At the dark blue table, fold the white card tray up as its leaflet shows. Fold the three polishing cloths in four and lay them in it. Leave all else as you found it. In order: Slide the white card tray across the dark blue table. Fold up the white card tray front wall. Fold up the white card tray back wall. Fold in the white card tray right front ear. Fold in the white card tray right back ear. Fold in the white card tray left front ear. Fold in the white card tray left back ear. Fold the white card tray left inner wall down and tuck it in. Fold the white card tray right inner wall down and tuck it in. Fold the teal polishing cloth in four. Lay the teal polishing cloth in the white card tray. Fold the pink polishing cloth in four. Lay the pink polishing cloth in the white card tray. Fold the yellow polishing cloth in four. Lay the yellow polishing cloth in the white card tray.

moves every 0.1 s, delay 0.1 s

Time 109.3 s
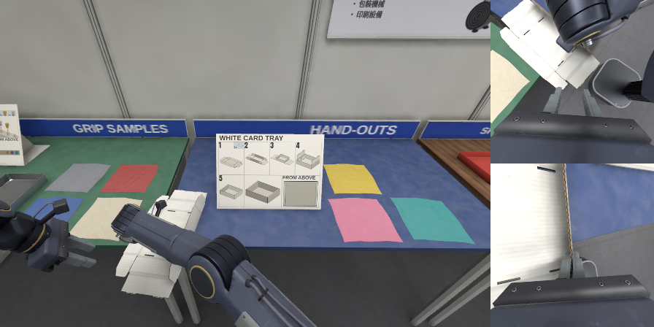C537 R448672360544588520590458487002e486604304 L401636332541589522550499413040e412543261

R502503499499499497500e490538492
hold
hold
hold
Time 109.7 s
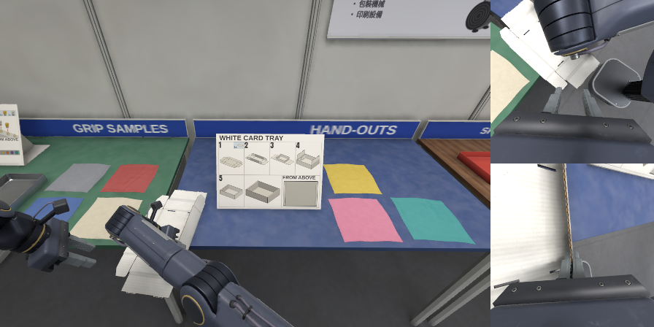C537 R448672360549585520587453488002e482618301 L401636332541589522550499413040e412543261

R502504502500500503500
R504504500500500507500
R505504499500499512500
R505504498500499514500
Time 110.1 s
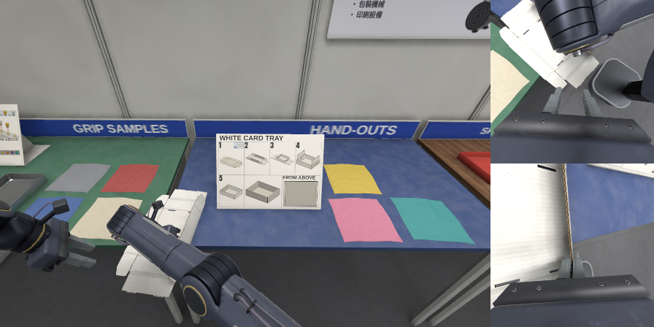C537 R448672360546587521589456487002e485608304 L401636332541589522550499413040e412543262

R504504498500500513500
R504504498500501513500
R504505498500500511500e517478505
R503505498500500509500e513484503
